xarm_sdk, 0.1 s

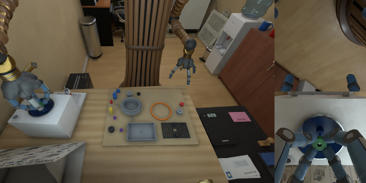R 684 -551 976, 0 0 -100, 74 68 0, 24, tips 0 -23 178, 21 -1 178, 0 21 178, -23 0 178. L 201 322 752, 0 11 -99, 20 -97 -10, 195, tips 0 110 179, 110 0 179, 0 -110 179, -110 0 179. Base. Camera 1036 -111 1492, -65 4 -76, 1 100 4
right.set_servo_cartesian([683.6, -550.9, 975.7, -179.8, 0.0, 132.6])
right.set_gripper_position(105)
right.move_thumb(0.0, -22.8, 178.2)
right.move_index(20.9, -0.6, 178.4)
right.move_middle(-0.2, 20.9, 178.2)
right.move_ring(-22.8, -0.3, 177.8)
left.set_servo_cartesian([200.7, 322.5, 751.7, -174.0, -1.1, 11.7])
left.set_gripper_position(850)
left.move_thumb(0.0, 109.8, 178.8)
left.move_index(109.8, 0.0, 178.8)
left.move_middle(0.0, -109.9, 178.8)
left.move_ring(-109.9, 0.0, 178.8)
base.move(0.0, 0.0, 0.0)

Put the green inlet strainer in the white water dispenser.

right.set_servo_cartesian([683.5, -550.3, 972.1, -179.8, 0.0, 132.6])
right.set_gripper_position(40)
right.move_thumb(0.0, -11.5, 172.3)
right.move_index(4.9, -1.9, 170.1)
right.move_middle(-0.8, 5.9, 170.2)
right.move_ring(-5.8, -0.2, 168.3)
left.set_servo_cartesian([200.7, 322.6, 751.6, -174.0, -1.1, 11.7])
base.move(0.1, 0.2, 0.0)
